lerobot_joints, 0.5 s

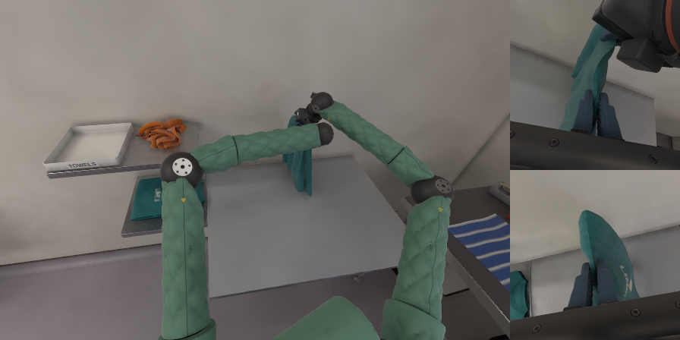R joints 112 36 -90 77 -89 72 39, 1002 -201 363, 56 21 -80, 11 -98 -18, 8. L joints 125 7 -104 85 75 -71 -86, 879 -204 363, 77 -4 -63, 11 -98 19, 8. Torso joints 489. Base. Camera 34 123 966, 73 -9 -67, -10 -99 2
{"right_j1.pos": 112.3, "right_j2.pos": 36.3, "right_j3.pos": -90.5, "right_j4.pos": 76.5, "right_j5.pos": -88.9, "right_j6.pos": 71.8, "right_j7.pos": 39.3, "right_grip.pos": 7, "left_j1.pos": 124.6, "left_j2.pos": 7.2, "left_j3.pos": -103.6, "left_j4.pos": 84.8, "left_j5.pos": 74.6, "left_j6.pos": -71.1, "left_j7.pos": -85.5, "left_grip.pos": 7, "t1.pos": 489.0, "forward.pos": 0.0, "left.pos": 0.0, "turn_left.pos": 0.0}

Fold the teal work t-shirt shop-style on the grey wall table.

{"right_j1.pos": 110.8, "right_j2.pos": 33.2, "right_j3.pos": -92.3, "right_j4.pos": 78.8, "right_j5.pos": -91.5, "right_j6.pos": 67.9, "right_j7.pos": 44.8, "right_grip.pos": 4, "left_j1.pos": 122.9, "left_j2.pos": 14.1, "left_j3.pos": -105.2, "left_j4.pos": 92.6, "left_j5.pos": 70.1, "left_j6.pos": -68.7, "left_j7.pos": -80.3, "left_grip.pos": 5, "t1.pos": 490.2, "forward.pos": -0.1, "left.pos": 0.1, "turn_left.pos": 0.0}
